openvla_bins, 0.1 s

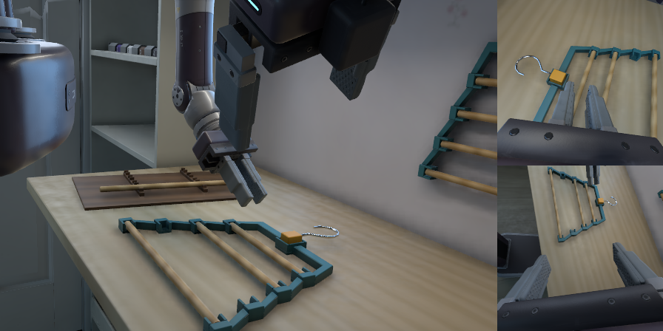R 34 -49 369, -8 55 83, 84 -41 35, 94. L 5 48 796, 47 79 -40, -74 11 -66, 21. Base. Camera 315, 7 -97 -23

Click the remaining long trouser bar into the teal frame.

128 128 128 128 128 128 255 121 125 139 129 114 125 56 128 128 128
